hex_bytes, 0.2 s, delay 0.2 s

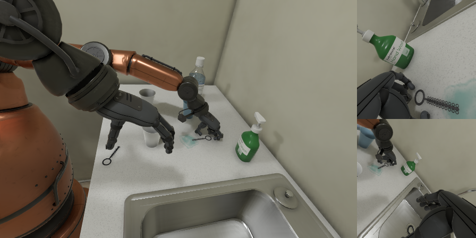R -43 227 212, 0 100 0, 98 0 22, 81, tips 13 -10 103, 18 89 104, 3 90 105, -11 90 102. L 170 445 473, 5 100 5, -94 3 34, 30, tips 12 -10 91, 13 -68 91, 5 -37 62, -8 -34 56. Camera 443, 8 61 79, 99 -12 0

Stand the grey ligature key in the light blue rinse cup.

800800800800800800000800800800800800800800800800800800800800800800800800800C2C8037E7800806830800800800800800800800
